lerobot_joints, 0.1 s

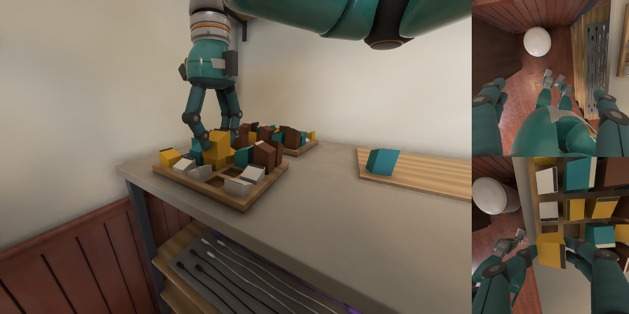R joints 98 59 -60 113 -88 97 -43, 455 -130 908, -1 0 -100, 47 -88 0, 33, tips 0 -25 146, 12 25 147, -12 26 146. L joints 128 79 -60 135 -52 98 19, 300 166 1066, 1 0 -100, 32 -95 0, 126, tips 0 75 145, 12 -74 147, -12 -74 147. Torso joints 407. Base. Head -26 20. Camera 183 -40 976, 85 -41 -34, -44 -90 0
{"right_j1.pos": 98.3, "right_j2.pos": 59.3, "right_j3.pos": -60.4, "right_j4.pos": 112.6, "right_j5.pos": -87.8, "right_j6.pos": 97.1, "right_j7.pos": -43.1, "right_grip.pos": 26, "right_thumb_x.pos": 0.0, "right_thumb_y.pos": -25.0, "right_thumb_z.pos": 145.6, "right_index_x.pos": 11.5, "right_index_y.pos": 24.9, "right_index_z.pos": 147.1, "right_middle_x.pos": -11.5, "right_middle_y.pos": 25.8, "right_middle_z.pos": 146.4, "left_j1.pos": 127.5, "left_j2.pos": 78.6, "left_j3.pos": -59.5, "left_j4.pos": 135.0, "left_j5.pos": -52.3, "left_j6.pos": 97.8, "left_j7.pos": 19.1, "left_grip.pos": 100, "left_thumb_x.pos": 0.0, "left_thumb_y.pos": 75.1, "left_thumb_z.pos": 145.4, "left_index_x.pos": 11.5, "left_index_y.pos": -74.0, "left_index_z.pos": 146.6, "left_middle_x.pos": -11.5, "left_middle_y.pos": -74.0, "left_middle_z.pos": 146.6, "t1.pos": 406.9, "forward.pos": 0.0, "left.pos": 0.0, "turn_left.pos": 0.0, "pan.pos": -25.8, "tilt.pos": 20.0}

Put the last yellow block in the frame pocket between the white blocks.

{"right_j1.pos": 95.4, "right_j2.pos": 58.4, "right_j3.pos": -63.1, "right_j4.pos": 112.6, "right_j5.pos": -91.6, "right_j6.pos": 93.6, "right_j7.pos": -43.9, "right_grip.pos": 15, "right_thumb_x.pos": 0.0, "right_thumb_y.pos": -13.6, "right_thumb_z.pos": 142.8, "right_index_x.pos": 11.5, "right_index_y.pos": 14.9, "right_index_z.pos": 144.7, "right_middle_x.pos": -11.5, "right_middle_y.pos": 17.7, "right_middle_z.pos": 144.6, "left_j1.pos": 127.0, "left_j2.pos": 78.8, "left_j3.pos": -59.7, "left_j4.pos": 135.1, "left_j5.pos": -52.6, "left_j6.pos": 97.5, "left_j7.pos": 18.9, "left_grip.pos": 100, "left_thumb_x.pos": 0.0, "left_thumb_y.pos": 75.1, "left_thumb_z.pos": 145.4, "left_index_x.pos": 11.5, "left_index_y.pos": -74.0, "left_index_z.pos": 146.6, "left_middle_x.pos": -11.5, "left_middle_y.pos": -74.0, "left_middle_z.pos": 146.6, "t1.pos": 408.6, "forward.pos": 0.0, "left.pos": 0.0, "turn_left.pos": 0.0, "pan.pos": -25.9, "tilt.pos": 19.9}
